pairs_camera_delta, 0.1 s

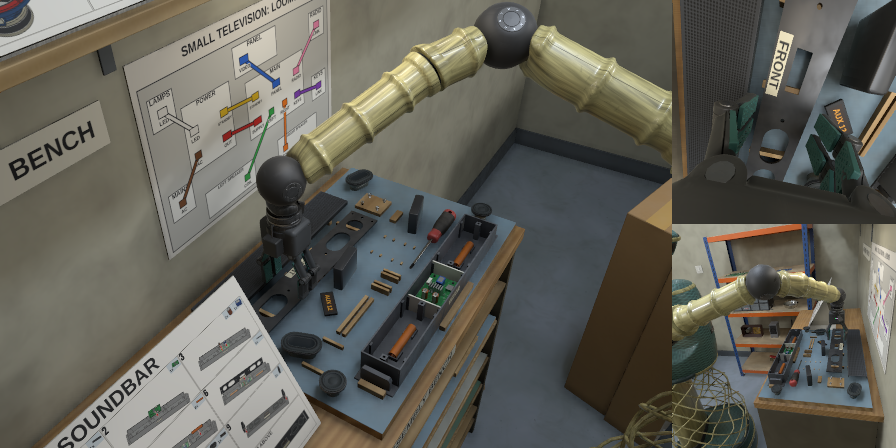R -91 106 1200, 1 78 62, 83 33 -44, 75. Base. Camera 897, -1 -78 -62

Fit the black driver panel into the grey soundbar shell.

position x=+0 y=+10 z=+9 rotation rx=+0.1 ry=+0.0 rz=-0.1 grip=+1 | base forward=+0 left=+0 turn_left=+0.0
